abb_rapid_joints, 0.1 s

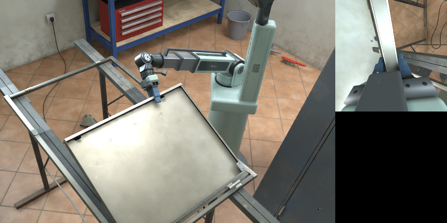R joints -41 112 95 95 51 -94 14, 451 571 1121, -39 69 -61, 44 -44 -78, 38. Camera 320 1964 2320, 4 -74 -67, -99 -9 5
MoveAbsJ [-40.9,111.7,95.0,95.0,51.1,-94.3,14.5], vmax, fine, tool0;
g_MoveTo 37.6;

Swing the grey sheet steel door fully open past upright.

MoveAbsJ [-43.3,116.4,107.1,107.1,49.5,-96.0,19.2], vmax, fine, tool0;
g_MoveTo 29.5;
